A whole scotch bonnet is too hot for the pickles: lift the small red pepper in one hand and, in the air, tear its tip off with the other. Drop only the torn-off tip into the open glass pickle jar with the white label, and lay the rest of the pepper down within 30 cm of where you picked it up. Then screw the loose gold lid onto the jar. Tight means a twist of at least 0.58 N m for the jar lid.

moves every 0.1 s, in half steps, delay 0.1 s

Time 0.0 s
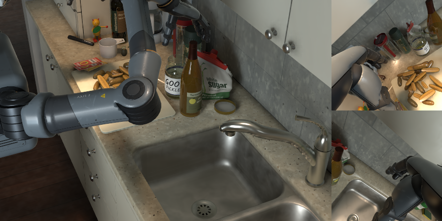C538 R517690580500600500591500542096t517487622i529606624m506607625r482607621e488680486 L432701671500600500409500458096t517513622i529394623m506393625r482393621e339709654

hold
R500504500 L500504500
R500512500e500512500 L500512500e500512500
R500526500e500526500 L500526500e500526500
R500538500e500538500 L500538500e500538500
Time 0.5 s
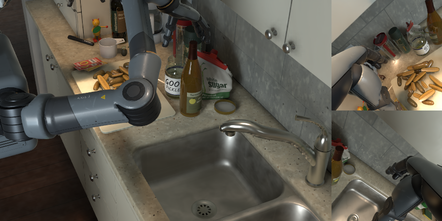C538 R516692580500600500591500542096t517487622i529606624m506607625r482607621e488681486 L432703671500600500409500458096t517513622i529394623m506393625r482393621e339710654

R500548500e501544499 L500548500e499546499
R500548500e500544497 L500548500e499546499
R500544500e501544499 L500544500e499544499
R499536499e500538500 L499536499e500536500
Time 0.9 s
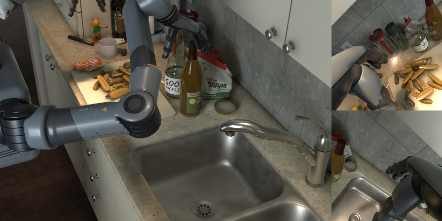C538 R517702580500600500591500542096t517487622i529606624m506607625r482607621e488690485 L432713671500600500409500458096t517513622i529394623m506393625r482393621e339719654

R499534499e500536500 L499534499e500536500
R500536500e500536500 L500536500e501536501
R500538500e500538500 L500538500e500538500
R500538500e500538500 L500538500e500538500
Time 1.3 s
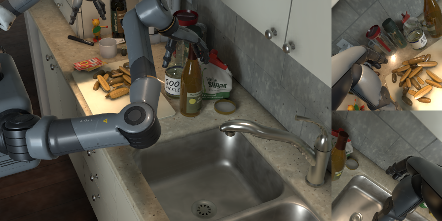C538 R516710580500600500591500542096t517487622i529606624m506607625r482607621e488698485 L432721671500600500409500458096t517513622i529394623m506393625r482393621e339727654

R500536500e500538500 L501536499e500536500
R500536500e500538500 L501536499e500536500
R501538499e500538500 L500538500e500538500
R500538500e500538500 L500538500e500538500
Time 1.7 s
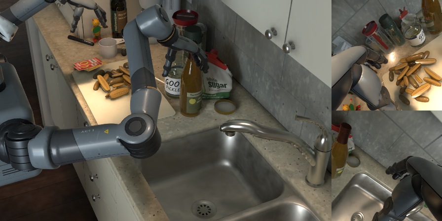C538 R517718580500600500591500542096t517487622i529606624m506607625r482607621e488706485 L432729671500600500409500458096t517513622i529394623m506393625r482393621e339735654

R500538500e500536500 L500538500e500538500
R500534500e500536500 L499534499e500536500
R499534499e500536500 L499534499e500536500
R499532499e499534501 L500532500e501534501
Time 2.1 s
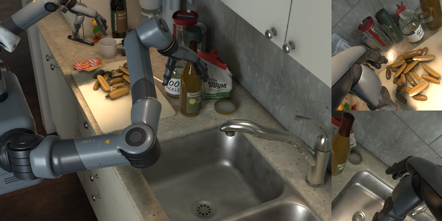C538 R517726580500600500591500542096t517487622i529606624m506607625r482607621e488714485 L432737671500600500409500458096t517513622i529394623m506393625r482393621e339744654

R500524500e497530503 L500524500e503528503
hold
hold
hold
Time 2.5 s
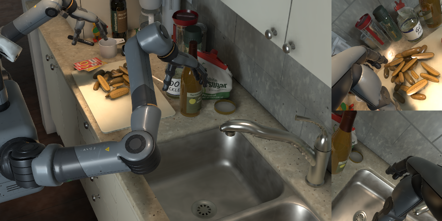C538 R517730580500600500591500542096t517487622i529606624m506607625r482607621e488720486 L432741671500600500409500458096t517513622i529394623m506393625r482393621e339749655

hold
hold
hold
Lr500501500
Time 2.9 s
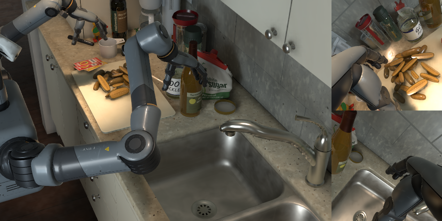C538 R517730580500600500591500542096t517487622i529606624m506607625r482607621e488720486 L432741671500600500409500458096t517513622i529394623m506393625r482393621e339749654

Lr502518501
Lr504547491
Lr505561462
Lr503543447
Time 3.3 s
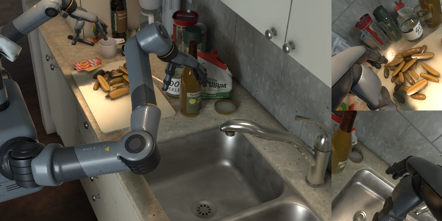C538 R517730580500600500591500542096t517487622i529606624m506607625r482607621e488720486 L432741671500600500409500458096t517513622i529394623m506393625r485430617e339749654

hold
hold
Lr500500495
hold
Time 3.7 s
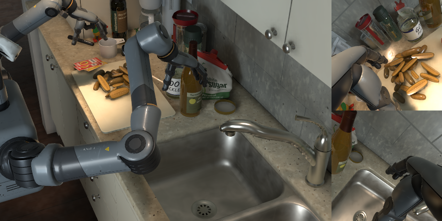C538 R517730580500600500591500542096t517487622i529606624m506607625r482607621e488720486 L432741671500600500409500458096t517513622i529394623m506393625r487460568e339749654

Rr500499500
Rr502482501
Rr504452490
Rr505439462
Rr503458451
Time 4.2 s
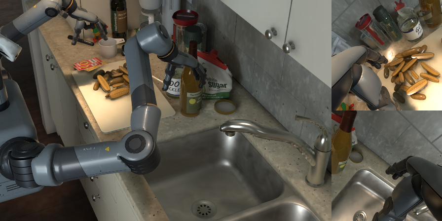C538 R517730580500600500591500542096t517487622i529606624m506607625r484582621e488720486 L432741671500600500409500458096t517513622i529394623m506393625r487460567e339749654

hold
Rr500498482
Rr500500492
L501500499t500498501i500502501m500502500
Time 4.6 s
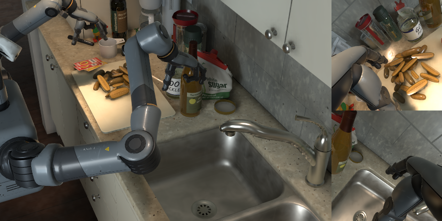C538 R517730580500600500591500542096t517487622i529606624m506607625r487540571e488720486 L432741671500600500409500458096t517513622i529394623m506393625r487460567e339749654

Rr500500498 L507504493499496499500t500493502i499507501m500508500
L515512484497488494500t500489502i499511501m500512500
L530522470495476490500t500492501m500512500
L546534455492466488500t500495500i500504500m500505500
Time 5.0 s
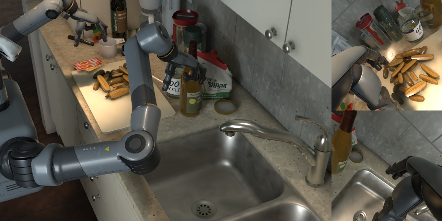C538 R517730580500600500591500542096t517487622i529606624m506607625r487540567e488720486 L433742669501600499411501454088t517506624i528402625m506401625r487460567e339749654

L554540446491460486500t500497500i500503500m500503500
L557542443491458483500t500497500
L556544440489456482500t500496500i500502500m500503500r500500499
L552544442489456482500t500500499m500501500r500499500
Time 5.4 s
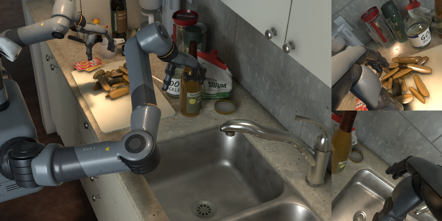C538 R517730580500600500591500542096t517487622i529606624m506607625r487540567e488720486 L445750659512599495427505431076t517500624i528407625m506407625r487460567e340746655

L541536454489464485500t500498500i500502500m500502500r500499500
L532526464492472488500t500501500i500501500m500499500r500500501
L525522472494476489500i500499500e515412492
L521520476495476490500i500499500e513366471
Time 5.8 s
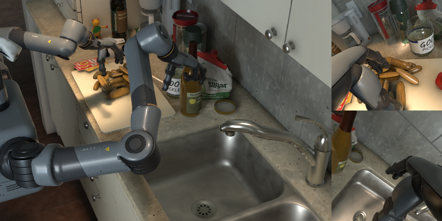C538 R517730580500600500591500542096t517487622i529606624m506607625r487540567e488720486 L454758648524597493449507414073t517498624i528409625m506409625r487459567e344732656

R500500497 L527526467494472489500e534330444
L536536451491466486500e573336431
L542542441491460483500t500499500e603376437
R503502500 L542542441493456481500e615424450
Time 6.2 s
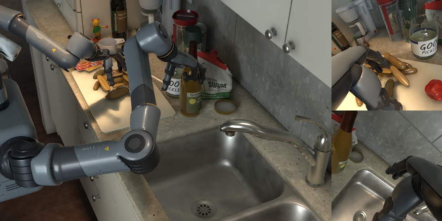C538 R516730580500600500591500542096t517487622i529606624m506607625r487540567e488720486 L461764641533594496469506405075t517499624i528408625m506408625r487460567e352699646

R500502503 L538542446495458479500e614462463
L534540447496460480500e609496480
L526532451496470486500e589542515
L518522462497482489500e555582550
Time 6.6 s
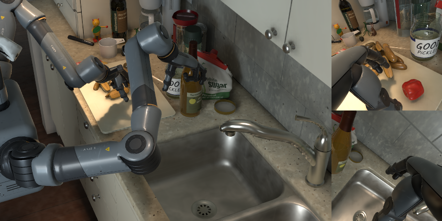C538 R517730580500600500591500542096t517487622i529606624m506607625r487540567e488720486 L470773629546589505500505400074t517498624i528408625m506408625r487460567e377689637

R500500500 L508508488497488492500e520578550
Le501542525
hold
hold
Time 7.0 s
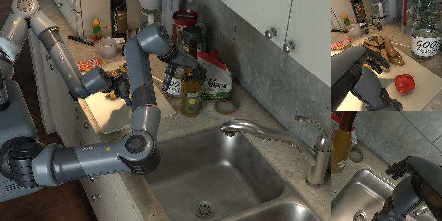C538 R517730580500600500591500542096t517487622i529606624m506607625r487540567e488720485 L472776625550586508511503401074t517498624i528408625m506408625r487460567e384702645

hold
L500500500
L500500503
L503506506497500500500t500495500i500502500m500502500r500500498
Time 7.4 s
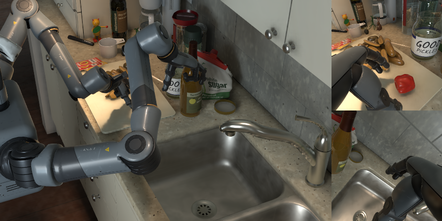C538 R517730580500600500591500542096t517487622i529606624m506607625r487540567e488720485 L472775625550586508511503401074t517498624i528408625m506408625r487460567e384702645

L509514511493502502500t499500500i500501500m500501500r500500499e499496499
L519528520485504505500t499500500e497492497
R500500500 L527538527479504505500t500502500r500500501e500496497
L528544525479504505500e510500495
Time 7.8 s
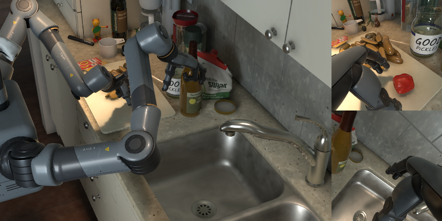C538 R517730580500600500591500542096t517487622i529606624m506607625r487540567e488720485 L474779627549587503509498400072t517497624i528409625m506409625r487460566e383701645

L527542521485504505500
L520536510490502502500
L516530501e519518503
L510520498e513522506
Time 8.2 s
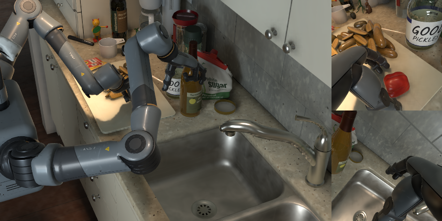C538 R517730580500600500591500542096t517487622i529606624m506607625r487540567e488720485 L480788631546588491507486401072t517498624i528409625m506409625r487460567e386702644

L504514498e507518507
hold
hold
L503512500m500499502
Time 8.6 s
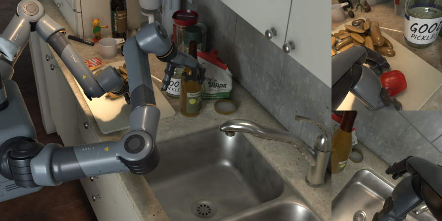C538 R516730579500600500591500542096t517487622i529606624m506607625r487540567e488720485 L481789631546588492507487401072t517498624i528409625m506410623r487460567e388705645

Lm500498502
Lt500498500i500503500m500503502
Lt500496500i500505500m500505501
Lt500496500
Lt500496500i500505500m500505501
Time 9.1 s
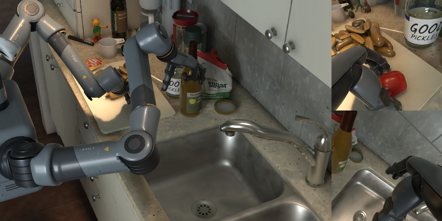C538 R516730580500600500591500542096t517487622i529606624m506607625r487540567e488720485 L481789631546588493508488401067t517495624i527413625m506412624r487460567e388705645

Lt500496500i500505500m500505501
Lt500496500i500505500m500505501
Lt500496500i500505500m500505501
Lt500496500i500505500m500505501
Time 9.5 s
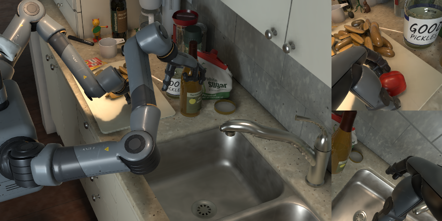C538 R516730579500600500591500542096t517487622i529606624m506607625r487540567e488720485 L481789631546588492507488401057t517491624i527419625m506415624r487460567e388705645

Lt500496500i500505500
Lt500496500i500505500m500505501
Lt500496500i500505500
Lt500496500i500505500m500505501
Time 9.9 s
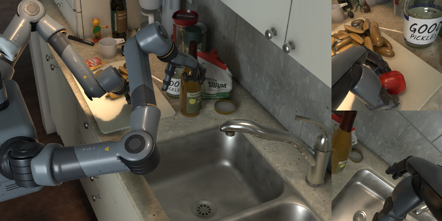C538 R516730579500600500591500542096t517487622i529606624m506607625r487540567e488720485 L482789631546588492507487401048t517486624i526425625m506419624r487460567e388705645

Lt500496500i500505500m500505501
Lt500501500i500500499
Li500499500m500505501
Lm500505500
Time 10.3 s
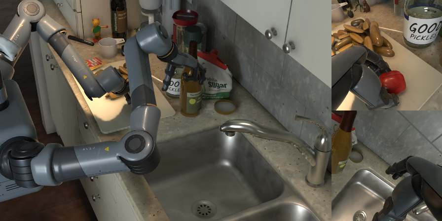C538 R516730580500600500591500542096t517487622i529606624m506607625r487540567e488720485 L482789631546588492507487401044t517486624i526426624m506424624r487460567e388705645

Lm500505500
Lm500504501
Lm500504501
Lt500497500i500502500m500499501
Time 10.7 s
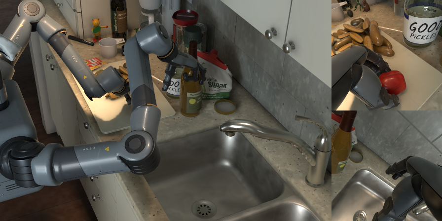C538 R516730580500600500591500542096t517487622i529606624m506607625r487540567e488720485 L482790631546588491507487401043t517486624i526426625m506429624r487460567e388705645

Lt500486498i499507499m500503499r500500498
Lt501475495i499511497m500507497r500500497
Lt502470493i499514496m500512496r500500497
Lt503472493r500500497
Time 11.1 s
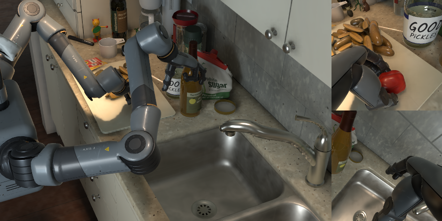C538 R517730580500600500591500542096t517487622i529606624m506607625r487540567e488720485 L482790631546588491507486401037t516482623i526428624m506430623r487460565e388705645

Lt504472493i499515497m500514496r500500497
Lr500500497
Lr500500497
R500500503t500503501i500498501m500497500 L499504499
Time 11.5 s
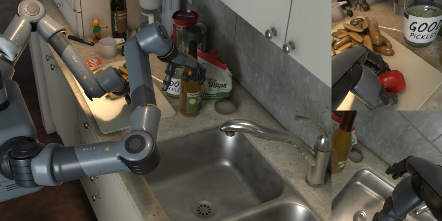C538 R516730580500600500591500542096t517487622i529606624m506607625r487540567e488720485 L482790631546588491507486401036t517482623i526429625m506431623r487460561e388705646

R498502511502500504500t500508502i499492501m500492500 L499492499i499515496r500499497
R491504525505498507500t500512502i499489501m500488500 L499476501500500500500e490480493
R480506549508498512500t500511501i499488500m500488500 L492452512504504493500t503475494i499514497m500511496r500499498e463478502
R471508571511498518500t500511500i499489500m500488500 L483434525508510483500t502480496i499511498m500509498r500499499e433488515
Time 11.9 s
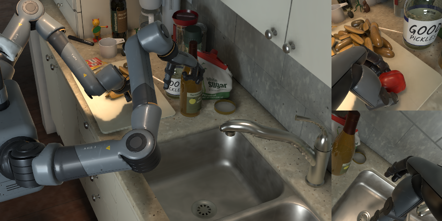C538 R515731583496600502590503543083t517497624i528596625m506597625r487540567e488720487 L482787631547588491507486401036t517482623i526429625m506431624r487459558e387704645

R465508587514496521500t500509499i500495500m500495500 L471432544511516473500r500499499e399500525
R462508593515496522500t500503500i500496500m500495500 L463438559514522464500t502479496i499512497m500510497r500499499e378516528
R464508594514496523500i500499500m500499500 L462444560515524460500t502476495i499513497m500512496e367542528
R464508594515496525500t500504500i500497500m500496500r500500499 L465446557516524458500t503473493i499515496m500513495
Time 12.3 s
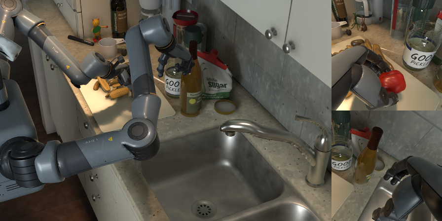C538 R507732602480597511588513546065t517506624i527587625m506588625r487540567e487721500 L476772641563577491492496400036t517482623i526428625m506431624r486457556e367704649

R465506592517496523500t500501500i500499500m500498500r500499500 L469448555518522457500t503471493
R466502588515496522500t500502500i500498500m500498500r500499500 L473450551516520455500
R471500574512498519500t500499500i500501500m500501500r500500501 L485462535511514461500e430560497
R476500559512498516500i500501500 L495476520507508468500e463556502
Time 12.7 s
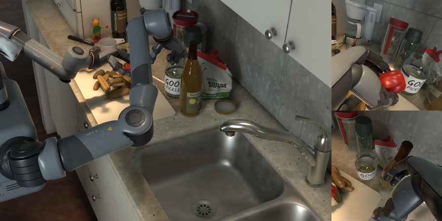C538 R499733622463591520583523550061t517508624i527585625m506586625r487540567e484722515 L470761653582556488478512403036t517482624i526429625m506431624r486457556e342718652

R483500552512498514500i500501500 L505478512506506470500e475568507
R480502558511498515500 L510478509505506467500t503475494i499513497m500511496e479598508
R470500578512498519500 L512478508505506461500t503473493i499514496m500512495
R462504584514498521500 L512480508502504464500t503471492i499515496m500513495
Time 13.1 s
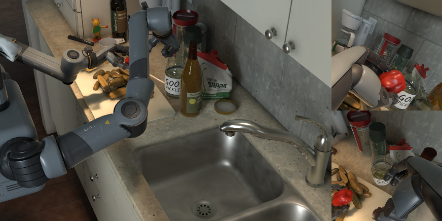C538 R494733635452584526579529554063t517507624i527586625m506587625r487540567e479723525 L472755655592536486477522405036t517482624i526429625m506431624r486457556e335733653

R463514571512498516500m500499500 L509486505501504474500
R467524548508498510500 L506492500501502484500
R469532529504500504500 Lt503478496i499511498m500509497
R472532516 Lt502480496i499510498
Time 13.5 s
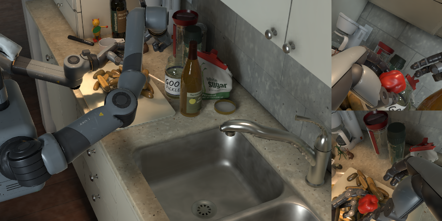C538 R486736649443576530575534557063t517507624i527586625m506586625r487540567e471724536 L474752656597520485480526406036t517482623i526429625m506431624r486457556e336754652

R481524510
R492512506
hold
hold
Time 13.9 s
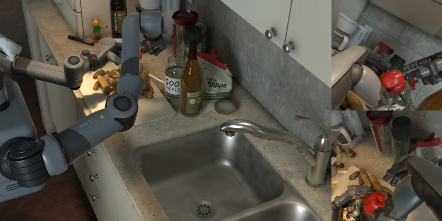C538 R483741651443576531575533557063t517507624i527586625m506586625r487540567e472727537 L473752656597520485480526406036t517482624i526428625m506431624r486457556e336755652

R500500497
hold
hold
R496506499
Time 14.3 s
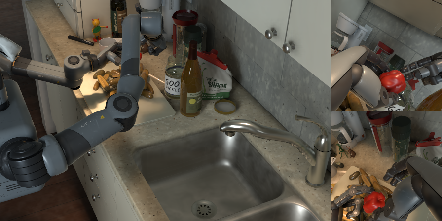C538 R483741651443576531575533557063t517507624i527586625m506586625r487540567e472727537 L473752655597520485480526406036t517482624i526428625m506431624r486457556e336755652

R490512499
R482520500e508510494
R479524503e508508491
R483520504e504508498
